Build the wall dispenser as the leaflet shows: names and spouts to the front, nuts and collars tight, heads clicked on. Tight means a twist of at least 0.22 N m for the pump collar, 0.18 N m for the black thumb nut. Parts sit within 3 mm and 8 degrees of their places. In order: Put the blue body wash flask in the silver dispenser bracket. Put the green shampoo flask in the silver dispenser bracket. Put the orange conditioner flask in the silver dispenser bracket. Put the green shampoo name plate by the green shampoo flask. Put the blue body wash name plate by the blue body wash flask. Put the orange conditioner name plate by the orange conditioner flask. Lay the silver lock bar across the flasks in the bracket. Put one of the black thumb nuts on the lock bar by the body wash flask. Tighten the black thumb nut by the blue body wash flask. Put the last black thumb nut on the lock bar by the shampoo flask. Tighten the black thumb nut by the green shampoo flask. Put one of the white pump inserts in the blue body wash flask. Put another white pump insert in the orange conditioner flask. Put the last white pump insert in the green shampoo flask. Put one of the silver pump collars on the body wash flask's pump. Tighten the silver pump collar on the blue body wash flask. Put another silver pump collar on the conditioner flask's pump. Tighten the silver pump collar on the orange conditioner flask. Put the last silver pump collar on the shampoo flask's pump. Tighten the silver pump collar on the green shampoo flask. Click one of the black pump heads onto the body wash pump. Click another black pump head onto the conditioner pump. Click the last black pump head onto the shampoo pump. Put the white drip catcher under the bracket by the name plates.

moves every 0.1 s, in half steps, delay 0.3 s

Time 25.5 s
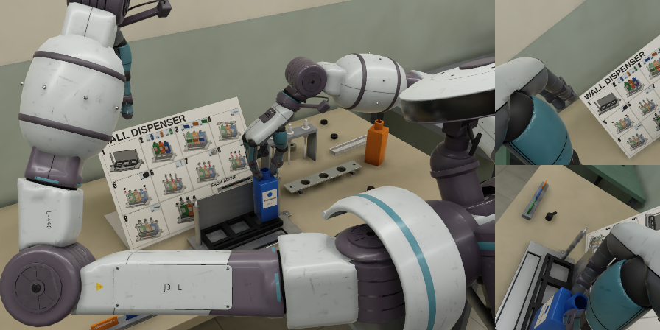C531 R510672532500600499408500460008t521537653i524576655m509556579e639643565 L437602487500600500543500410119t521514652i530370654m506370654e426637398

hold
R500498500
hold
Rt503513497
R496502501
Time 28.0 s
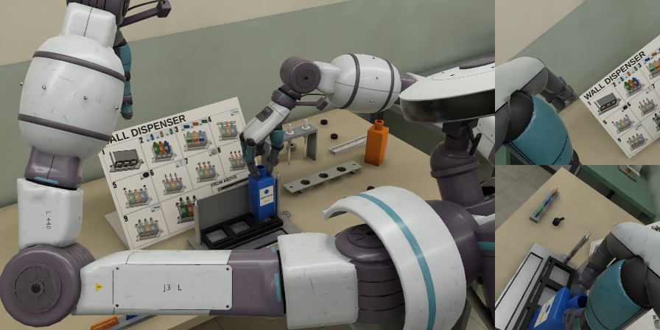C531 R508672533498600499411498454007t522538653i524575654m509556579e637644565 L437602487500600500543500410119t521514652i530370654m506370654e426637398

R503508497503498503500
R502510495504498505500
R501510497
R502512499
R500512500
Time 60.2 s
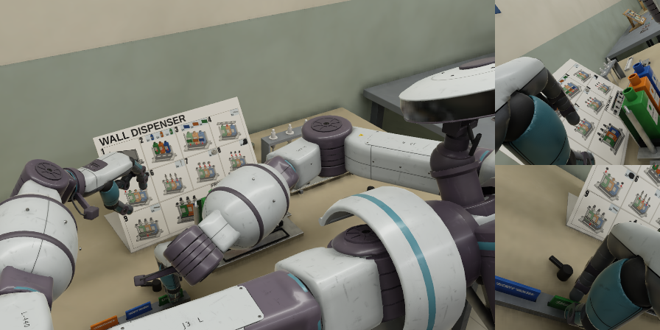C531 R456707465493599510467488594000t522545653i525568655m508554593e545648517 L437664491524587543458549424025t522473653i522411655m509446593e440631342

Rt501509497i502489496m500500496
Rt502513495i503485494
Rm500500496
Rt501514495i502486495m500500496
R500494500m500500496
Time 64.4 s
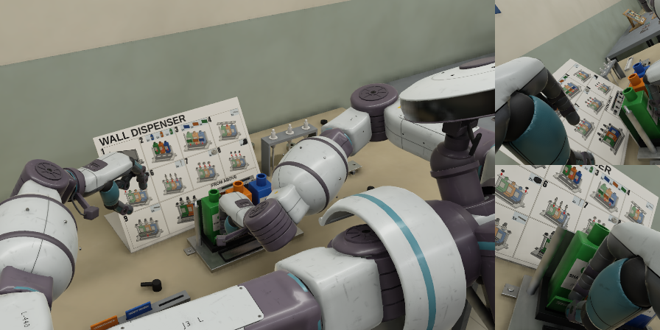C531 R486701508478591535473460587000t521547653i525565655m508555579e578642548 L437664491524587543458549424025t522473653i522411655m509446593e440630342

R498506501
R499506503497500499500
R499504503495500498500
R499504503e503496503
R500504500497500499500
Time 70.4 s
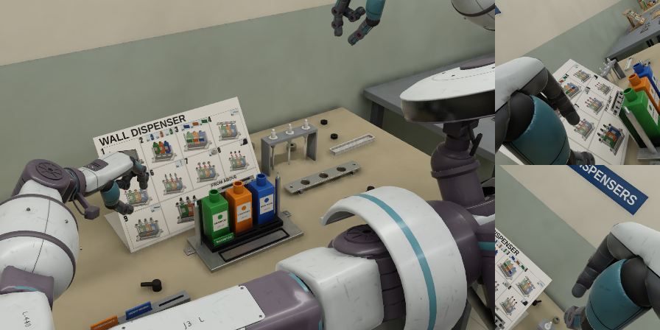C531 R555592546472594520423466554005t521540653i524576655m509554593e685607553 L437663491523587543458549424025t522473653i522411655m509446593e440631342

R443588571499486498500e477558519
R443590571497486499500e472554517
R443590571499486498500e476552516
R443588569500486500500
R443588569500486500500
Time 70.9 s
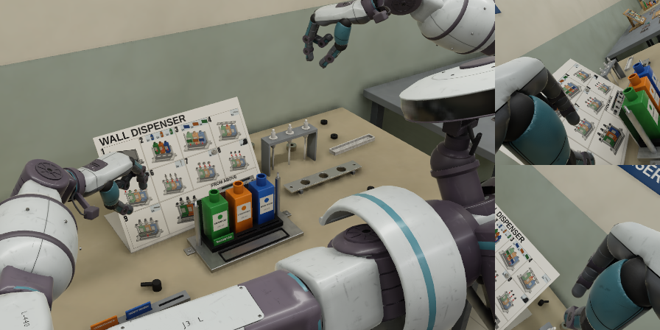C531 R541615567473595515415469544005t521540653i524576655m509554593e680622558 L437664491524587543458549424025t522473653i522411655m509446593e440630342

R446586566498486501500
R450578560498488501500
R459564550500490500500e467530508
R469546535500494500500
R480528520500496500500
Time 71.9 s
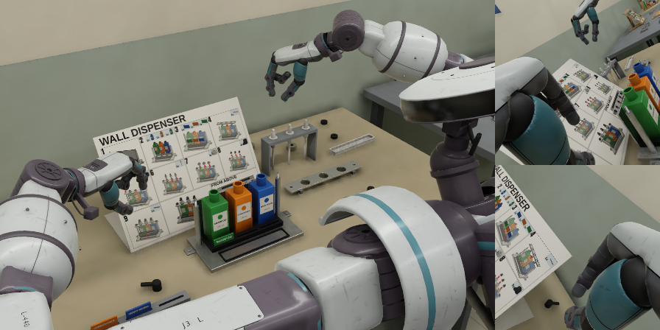C531 R522645591473596509409471529005t521540653i524576655m509554593e666639563 L437664491524587543458549424025t522473653i522411655m509446593e440630342

B486497500
B473495500
B460492500
B450490499
B443488499
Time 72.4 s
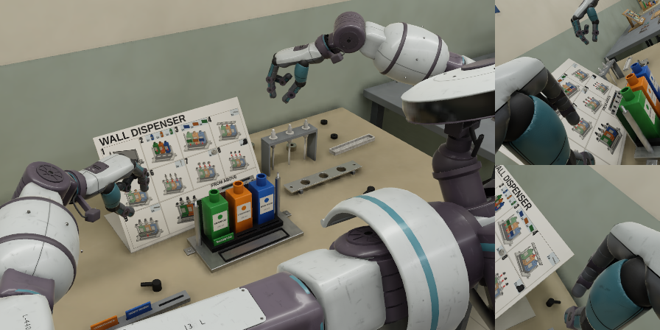C531 R524646587473596508409472530005t521540653i524576655m509554593e669639558 L440665487524587542458549424025t522473653i522411655m509446593e444630337

B439488499
B438488500
B440488500
B445489500
B453490499
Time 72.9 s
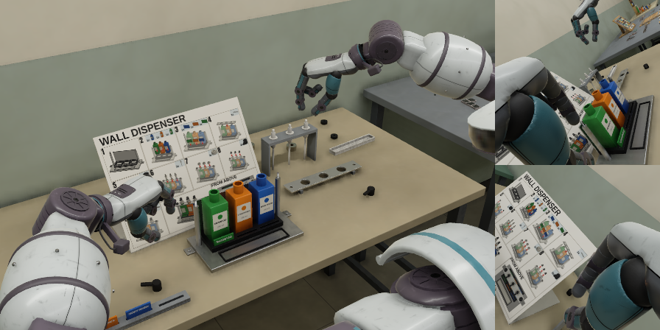C531 R545645562473596509409471530005t521540653i524576655m509554593e688639533 L460664462524587543457549424025t522473653i522411655m509446593e462630313

B463492499
R496506506 B474495500
B487498500
hold
hold
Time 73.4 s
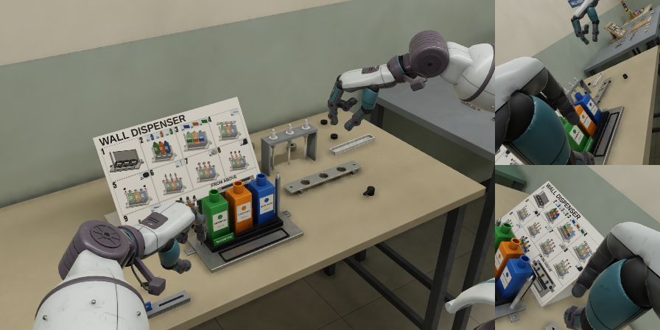C531 R560644542472596510409471530005t521540653i524576655m509554593e703639514 L475663442523587543457549424025t522473653i522411655m509446593e477630294

hold
hold
hold
hold
hold
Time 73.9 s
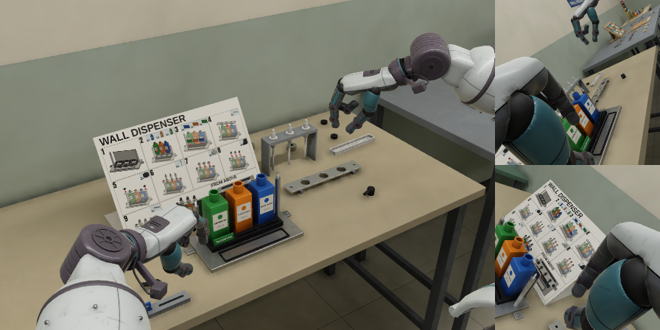C531 R560645542473596509409471530005t521540653i524576655m509554593e704639514 L475664443524587543457549424025t522473653i522411655m509446593e477630294

hold
hold
L500500500500498500500
L492506501496492500500t499497500i500504500
L482514503490484497500t500493500i501507500
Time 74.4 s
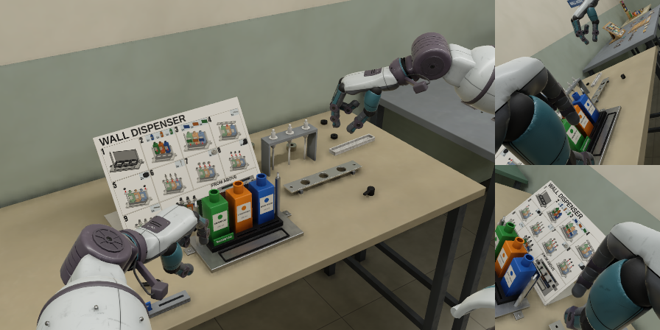C531 R560645542473596509409471530005t521540653i524576655m509554593e704639513 L475664442524587543457549424025t522473653i522411655m509446593e477630293

L471524507485474495500t500491500i501505500
L460532509483464494500t500496500i501505500
L452538510479454495500t500497500i500504500
L448542509477448496500t500500499i500502500
L446542510478446498500t500493498i500507498m500500498
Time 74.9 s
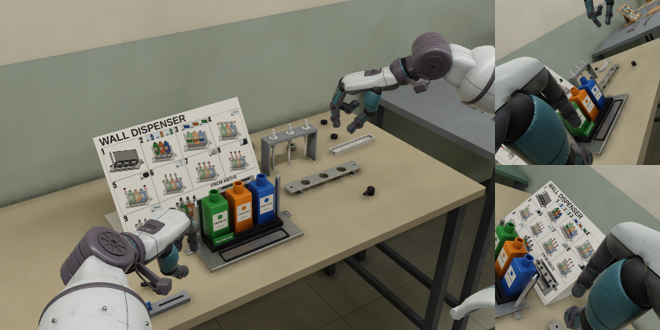C531 R560645542473596509409471530005t521540653i524576655m509554593e704639513 L467670443519591536478540411013t522465653i523417655m509446593e478629293

L447542512480446499500t500499500i500502500m499500500
L449542511481446501500t500499500i500503499
L449542511482446503500t500494499i501507498m500500497
L447544512482446505500t500501501i500499501m500500501
L445546512485444506500t500500501i500499500m500500501
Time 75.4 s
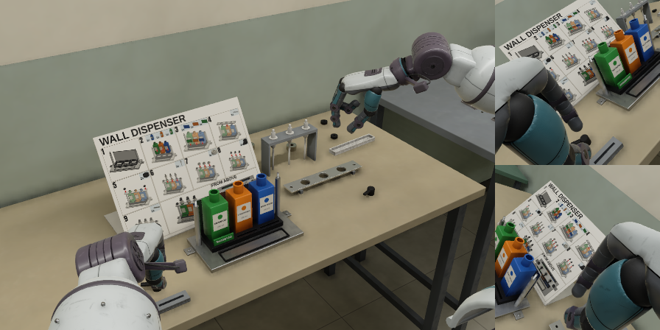C531 R560645542473596509409471530005t521540653i524576655m509554593e704639513 L454681445508597525521523405008t522463652i523422654m508446592e476628296

L449546511488448507500t500504502i499494502
L457548510490456508500i500498501
L471546509492470507500t500501500
L485540506496484506500
L494524502497492503500
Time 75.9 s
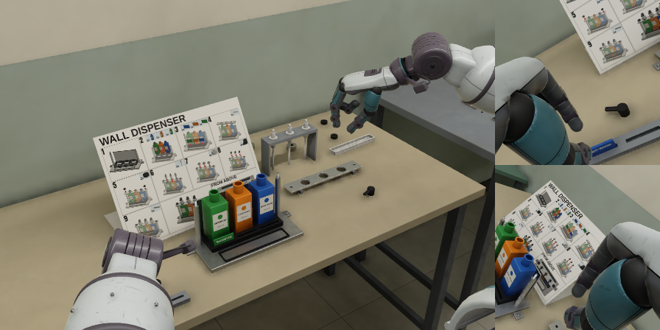C531 R560645542473596509409471530005t521540653i524576655m509554593e704639513 L440693448497599513561512422009t522463654i523421655m508446593e472635305

hold
L500500500
hold
hold
L504510505
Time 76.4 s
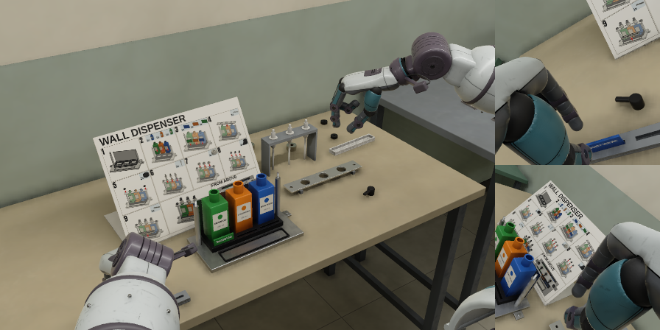C531 R560644542473596509409471530005t521540653i524576655m509554593e704639513 L438699448494599510567512427009t522463653i524421655m508446593e470638308

L508522510
L511530513501500502500
L509530514
L506528511
L503526507
L501516504
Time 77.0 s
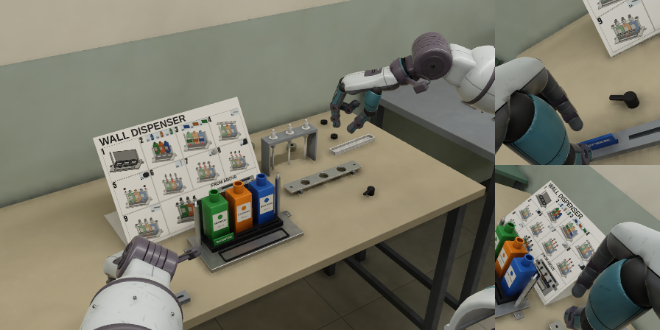C531 R560645542473596509409471530005t521540653i524576655m509554593e704639513 L440703451493599511567512427009t522463653i524421655m508446593e470641311

hold
L500500500
hold
Lt500499500i500502500
Lt500495500i500506500
Li500506500
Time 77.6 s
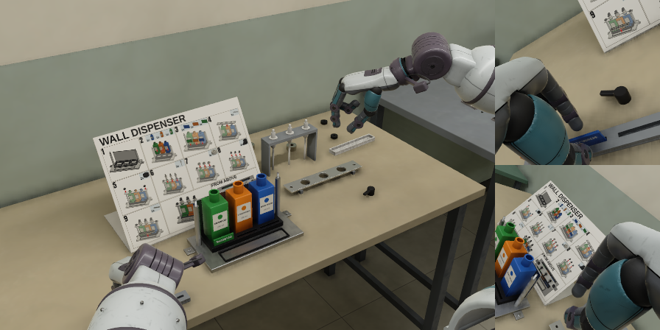C531 R560645542473596509409471530005t521540653i524576655m509554593e704639513 L440708452493599511567512427009t522463653i524421655m508446593e469642312

Lt500495500i501506500
Lt500496500i501506500
Lt500496500i501506500
Lt500496500i501507500
Lt499495500
Lt500499499i500503499
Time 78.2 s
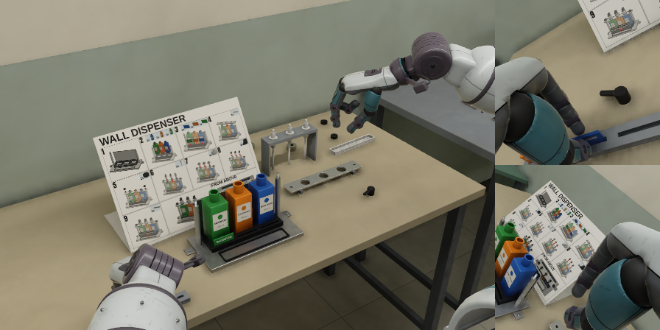C531 R560645542473596509409471530005t521540653i524576655m509554593e704639513 L440708452493599511567512427000t522457653i525430656m508446593e469642312

Lt501494498i501507498m500500499
Lt501489496i502512496m501501496
Lt501486495i502514494
Li502513495m500500496
L500498500t501486495i502513495m500500496
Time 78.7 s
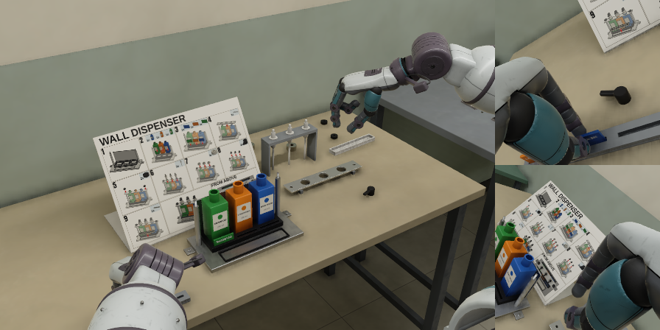C531 R560645542473596509409471530005t521540653i524576655m509554593e704639513 L440708452493599511567512427000t522454653i525434655m508446592e469642312

L500490500t502487496m500500496
L500480500i502514495m500500496
L500474500
L502476499m500500496
L500484500
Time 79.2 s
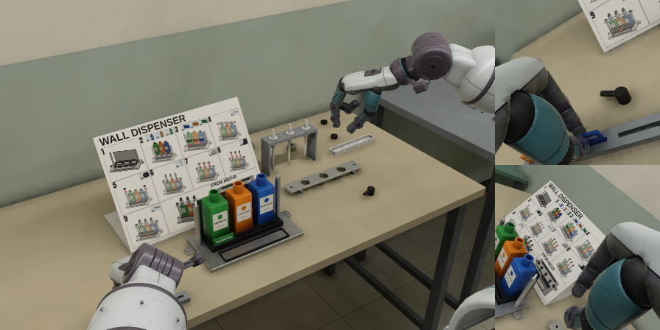C531 R560645542473596509409471530005t521540653i524576655m509554593e704639513 L440706452493599511567512427000t521453653i525435655m509446585e469642312

L500494500
Lm500499498
hold
hold
L515498501t502486496m500499499
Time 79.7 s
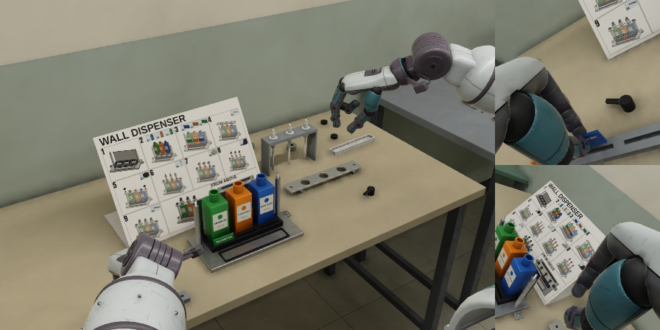C531 R560645542473596509409471530005t521540653i524576655m509554593e704639513 L440702452493599511567512427000t521453653i525435655m509445580e470641311

L535494502503500501500
L560490505503500503500
L579486506503500503500
L597484508506500504500
L608482508508500503500
L615482516508500503500e493512520
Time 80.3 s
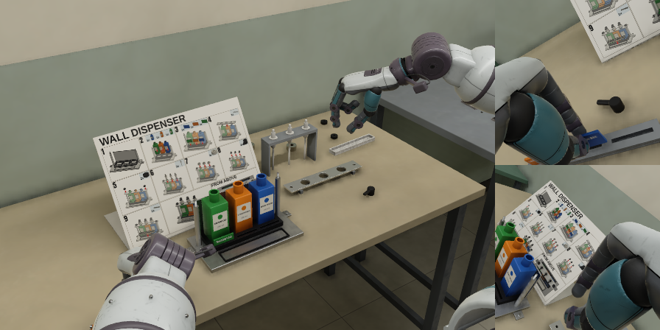C531 R560645542473596509409471530005t521540653i524576655m509554593e704639513 L452700453492599513567515427000t521453653i525435655m509444579e470641311

L613484528508500503500e488524543
L604488548507500506500e483542573
L594494567506500504500
L582498586508502503500
L570502595508500503500
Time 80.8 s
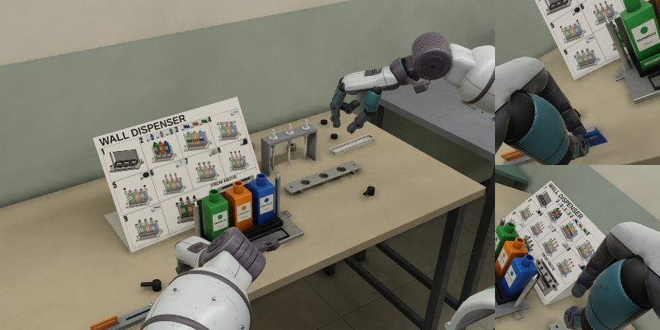C531 R560644542473596509409471530005t521540653i524576655m509554593e704639513 L479696458488597520566523428000t521453653i525435655m509444579e467646319

L562502601507500506500
L561500603507500506500e509560631
L561500603508500505500e516550627
L560500601508500505500e522544620
L559502599508500505500e530540617
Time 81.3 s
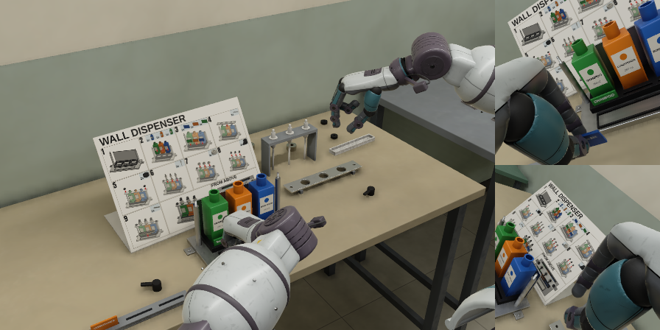C531 R560645542473596509409471530005t521540653i524576655m509554593e704639513 L498695482484595526565530430000t521453653i525435655m509444579e466664353

L557502600508500505500
L544510592506500504500
L526520580506500504500
L507524557
L494524534e509508518
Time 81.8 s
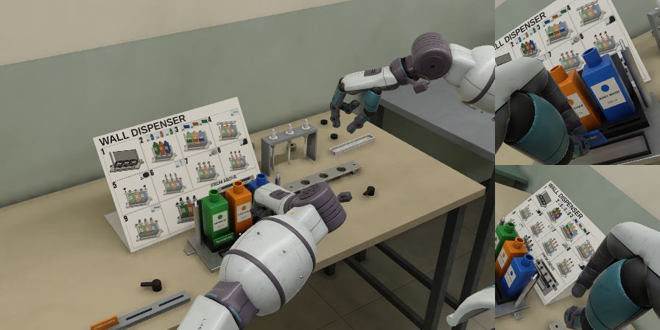C531 R560645542473596509409471530005t521540653i524576655m509554593e704639513 L514695510480592533563538432000t521453653i525435655m509444579e475675384

L491516516
L495506504
hold
hold
L498506501502500499500
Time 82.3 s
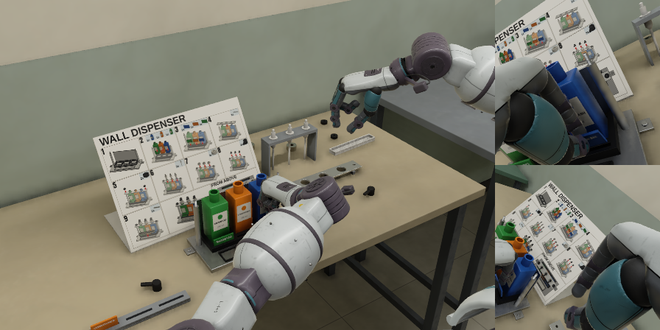C531 R560645542473596509409471530005t521540653i524576655m509554593e704639513 L515700521479591535563540433000t521453653i525435655m509444579e478677390

L498510501504500500500
L498508501
hold
Lt503487495
hold
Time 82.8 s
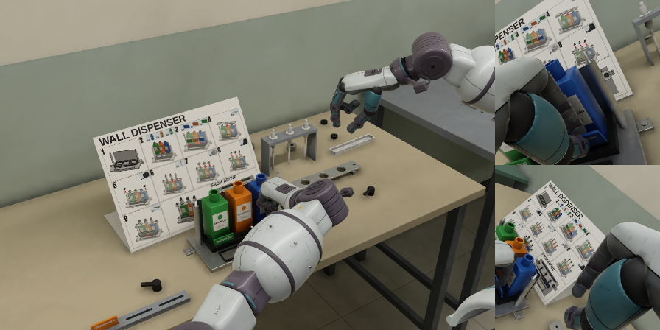C531 R560645542473596509409471530005t521540653i524576655m509554593e704639513 L514702522479591536563541434000t521453653i525435655m509444579e478679389

L500502500
L502504499499498498500
L502504499
L500504500
L500506500
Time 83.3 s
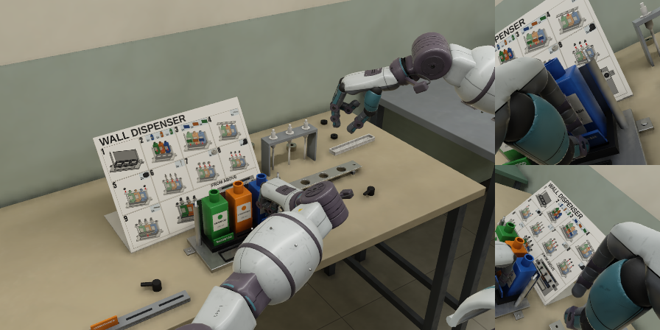C531 R560645542473596509409471530005t521540653i524576655m509554593e704639513 L514702522479591537563541434000t521453653i525435655m509444579e478679389

L501506502
L499506503497500499500
L499506503495500498500
L499504503495500498500
hold
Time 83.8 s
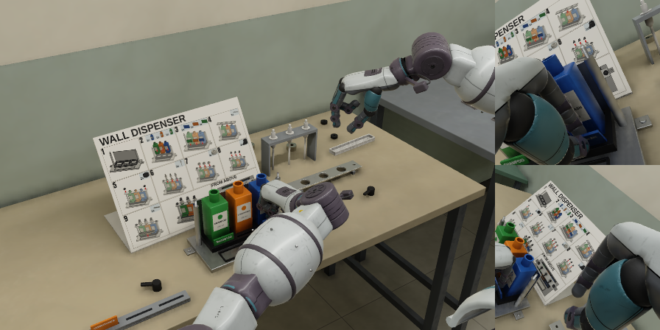C531 R560645542473596509409471530005t521540653i524576655m509554593e704639513 L514703522479591536564541434000t521453653i525435655m509444579e478679389

L500500500499500498500
hold
hold
L502500499t502493498i501507498
L501500497t499500500i500501500
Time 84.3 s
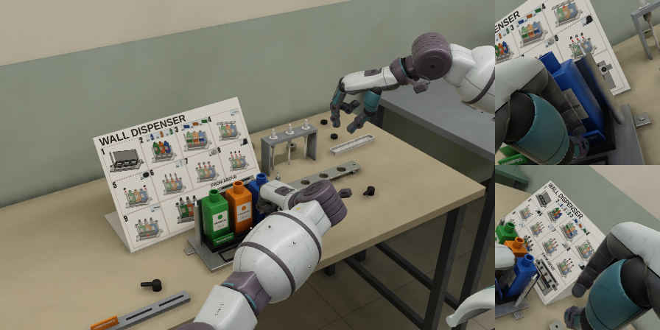C531 R560645542473596509409471530005t521540653i524576655m509554593e704639513 L514704522481592533564538433000t521453652i525435655m509444579e478679390

L501500497t500501500i500499500
L501500497
L501502497501500502500t500501500i500500499
L501500497503500503500t500502500i500500499
L503498497508500505500t500505500i499496499m500500501
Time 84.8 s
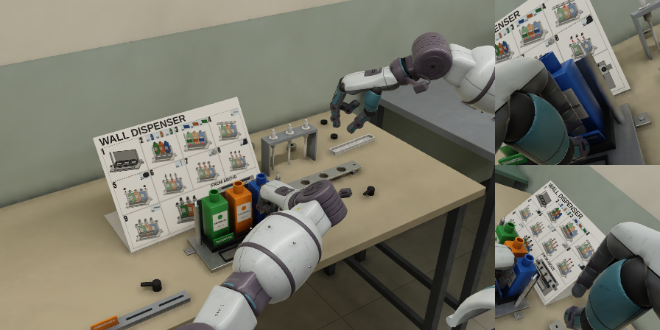C531 R560645542473596509409471530005t521540653i524576655m509554593e704639513 L514704522481592533564538433000t521455653i525432656m509444579e478679390

L501496497514500508500t500506500i499491499m500501506
L499494498516500509500i499490499m500501505
L497492499514500508500t500501501i499491500m500501509e498502490
L500494500i499495501e499498496
L499496503503500501500i499496501m500499505e500498500
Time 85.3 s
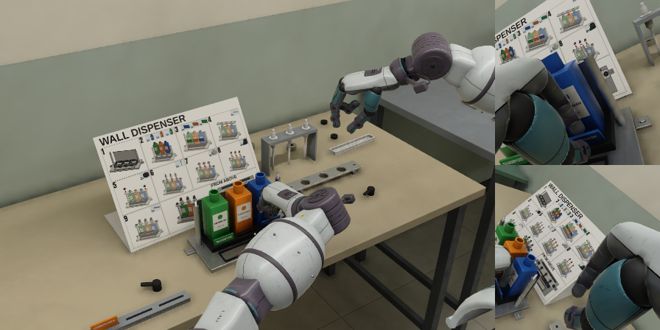C531 R560645542473596509409471530005t521540653i524576655m509554593e704639513 L515703521476588541562547437004t521460653i524426654m509445583e478681387

Lm500500503e501500502
Li499496502m500500503
L501498502t501503500i499492502
L503486497t500503500i498491502m500500502
L507472489
L506458470i499493501
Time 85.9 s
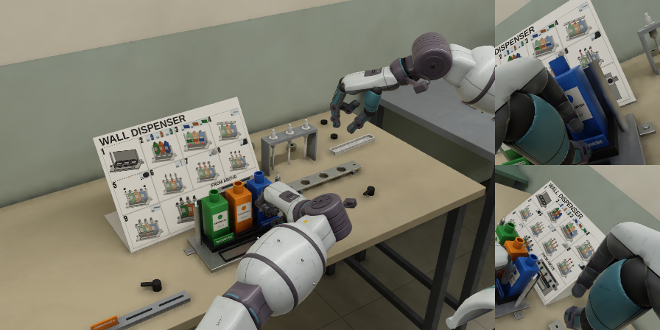C531 R560645542473596509409471530005t521540653i524576655m509554593e704639513 L515702521474586544561550439004t521460654i524424654m509446592e478681387

L500454449497500499500i500499500e480472471
L464468433495500498500i500503499e468462437
L426486423492500495500i501505499e459454402
L403498419488500492500e460452385
L398496419488500492500e467448380
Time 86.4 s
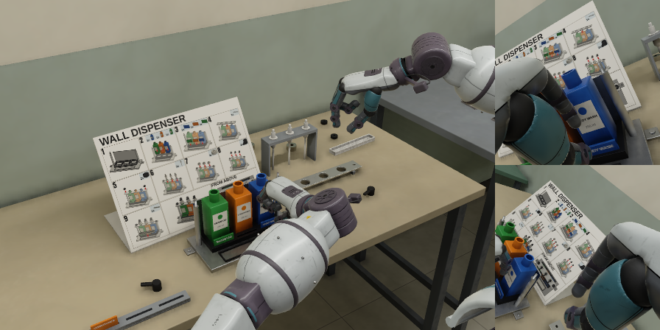C531 R560645542472596509409471530005t521540653i524576655m509554593e704639513 L515693513474586544561549438011t521463654i523416656m509446593e474676379

L401498420489500493500e474444381
L401498420489500493500e481438383
L401498420489500493500
L401496420489500493500
L401498420489500493500
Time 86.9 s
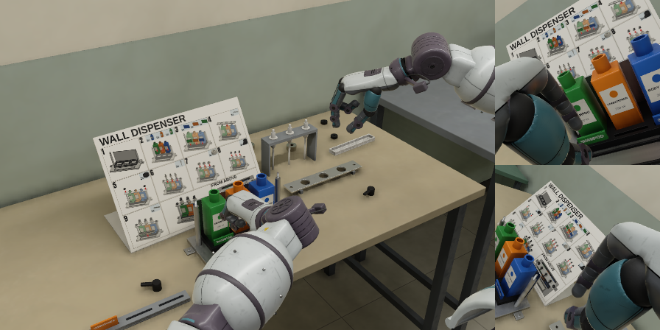C531 R560645542473596509409471530005t521540653i524576655m509554593e704639513 L490693491479591535564540434009t521463654i523420655m509446593e466661348

L401498420489500493500
L401498420489500493500
L403498419489500493500
L401498420489500493500
L401498420489502493500
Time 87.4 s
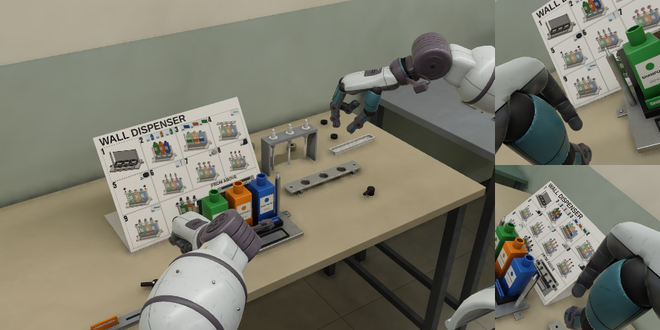C531 R560645542472596509409471530005t521540653i524576655m509554593e704639513 L464693469484595525566529430009t521463654i523420655m509446593e467646320

L403500419489500493500
L404500421491500493500
L414504432492500495500
L427512444492500497500
L452524465495500498500
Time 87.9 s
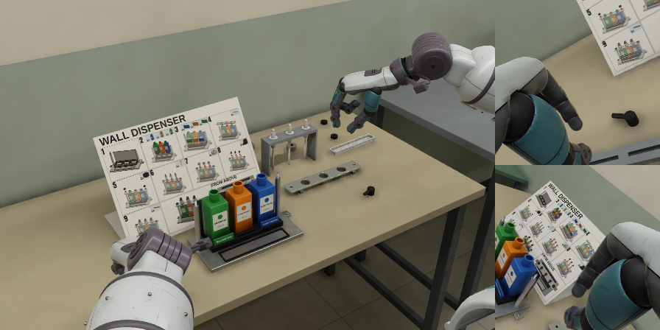C531 R560645542473596509409471530005t521540653i524576655m509554593e704639513 L438693447490598515567518428009t521463654i523420655m509446593e473634303

L475528484497500499500
L490520497
hold
hold
L502500499
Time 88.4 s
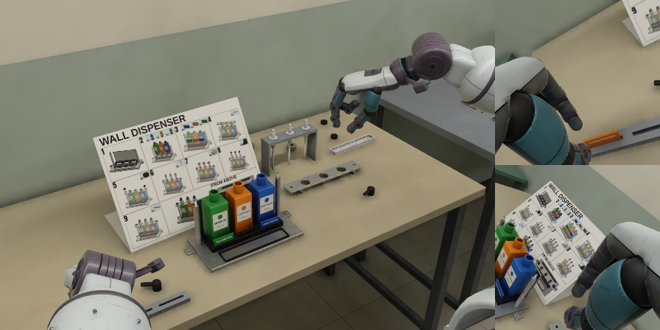C531 R560645542473596509409471530005t521540653i524576655m509554593e704639513 L424698436494599511567512427009t521463654i523420655m509446593e474632300

L501502502
L502514510
L503524520499500498500
L505532524
L504532522
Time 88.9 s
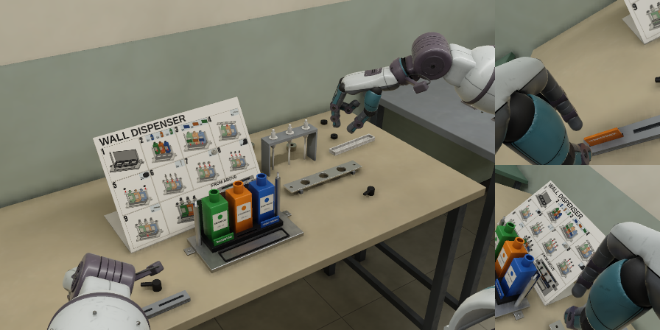C531 R560644542473596509409471530005t521540653i524576655m509554593e704639513 L424699437493599511567513427009t521463654i523420655m509446593e474632301

L502530516
L501524508
L501514504
hold
hold
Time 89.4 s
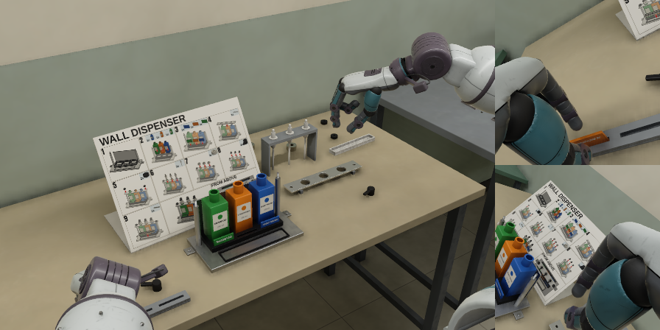C531 R560645542473596509409471530005t521540653i524576655m509554593e704639513 L425706442494599510567512427009t521463654i523420655m509446593e471637306

hold
Lt500495500i500503500
Lt500494499i500505500
Lt500494499
Lt500495500i500505500
Li500505500
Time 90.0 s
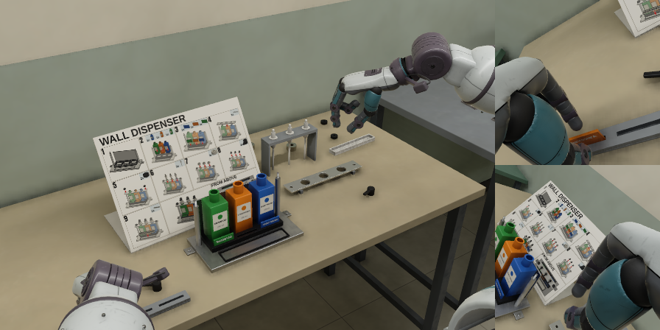C531 R560645542473596509409471530005t521540653i524576655m509554593e704639513 L425707442494599511567512427006t521461654i523422655m509446593e471637306

Lt500497500i500505500
Lt500495500i501505500
Lt500495500i501505500
Lt500495500i501505500
Lt501496498i501505498m500500499
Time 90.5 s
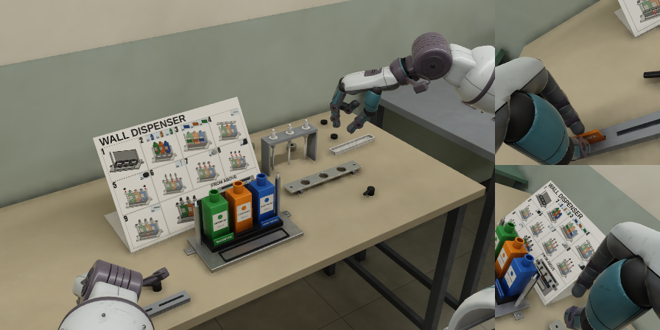C531 R560645542473596509409471530005t521540653i524576655m509554593e704639513 L425707442494599511567512427000t521454653i524429655m509446593e471637306

Lt501491496i501510495m500500496
Lt502487495i502514494
Lm500500496
Lm500500496
Lm500500496
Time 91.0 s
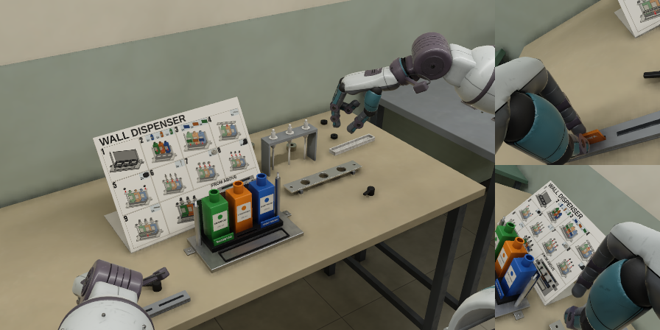C531 R560645542473596509409471530005t521540653i524576655m509554593e704639513 L425707442494599511567512427000t521451653i525432655m509446591e471637306

Lm500500496
hold
L500494500m500500496
L500482500
L500474500m500500496
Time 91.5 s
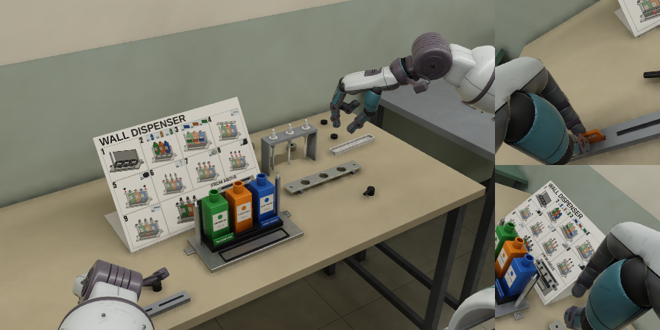C531 R560645542473596509409471530005t521540653i524576655m509554593e704639513 L425707442494599511567512427000t521451653i525433655m509446584e471637306

L500474500
L500482500m500499498
hold
hold
hold
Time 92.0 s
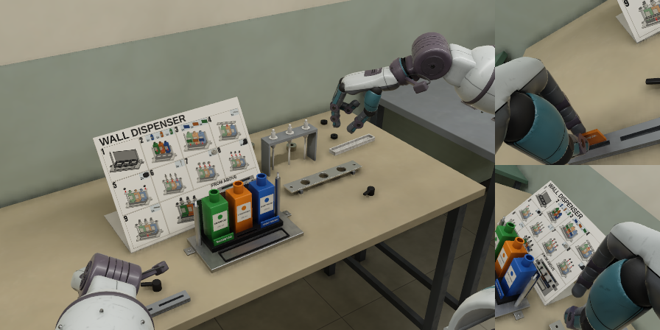C531 R560645542473596509409471530005t521540653i524576655m509554593e704639513 L425702442494599511567512427000t521451653i525433655m509446579e472636305

L518496502
L539492502503500501500
L563488504503500503500
L585486504505500502500
L604484508506500504500
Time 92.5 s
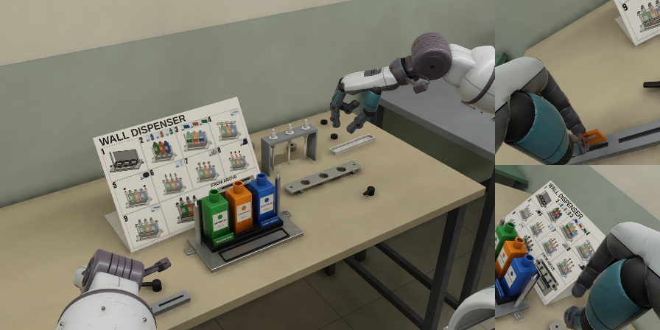C531 R560645542473596509409471530005t521540653i524576655m509554593e704639513 L429701442494599511567513427000t521451653i525433655m509445579e472635304

L613482510506500504500
L614482519508500503500
L612484530508500503500
L603490553508500503500
L593494571508500503500e472558577
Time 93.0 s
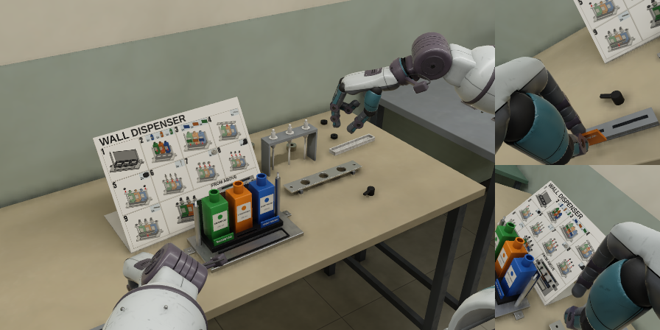C531 R560644542473596509409471530005t521540653i524576655m509554593e704639513 L456696445490598517566520428000t521451653i525433655m509445579e473633302

L578500588506500504500e470564601
L574496605508500505500e472574618
L569502609508500505500e480574627
L563504602506500504500
L563500602507500506500
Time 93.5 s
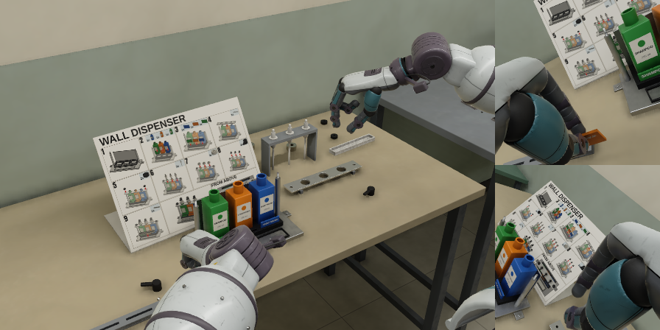C531 R560645542473596509409471530005t521540653i524576655m509554593e704639513 L479694465485596525566528430000t521451653i525433655m509445579e467648323

L560502601508500505500
L561502603508500505500e512550622
L557504600508500505500
L543510591
L523522577505500502500
